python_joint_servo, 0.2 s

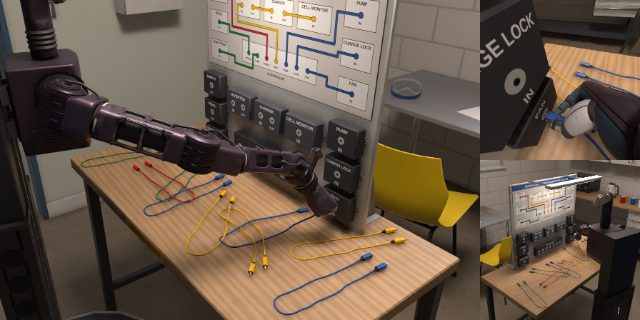R joints 70 30 -88 41 62 -41 116, 703 -281 877, 49 47 -74, 28 -88 -37, 1, tips 12 30 104, 13 50 106, 6 38 53, -9 36 47, -18 35 43. Torso joints 712. Base. Camera 70 -1192 1568, 34 83 -45, 93 -37 0
arm.servo_j([1.215, 0.531, -1.542, 0.709, 1.076, -0.715, 2.018])
arm.gripper.move(0.001)
arm.move_thumb(0.012, 0.030, 0.104)
arm.move_index(0.013, 0.050, 0.106)
arm.move_middle(0.006, 0.038, 0.053)
arm.move_ring(-0.009, 0.036, 0.047)
arm.move_little(-0.018, 0.035, 0.043)
torso.move(0.712)
base.move(0.000, 0.000, 0.000)

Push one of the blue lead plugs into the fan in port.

arm.servo_j([1.220, 0.489, -1.531, 0.644, 1.097, -0.708, 1.979])
arm.gripper.move(0.000)
arm.move_thumb(0.019, 0.056, 0.091)
arm.move_index(0.019, 0.022, 0.091)
arm.move_ring(-0.009, 0.036, 0.046)
arm.move_little(-0.018, 0.034, 0.044)
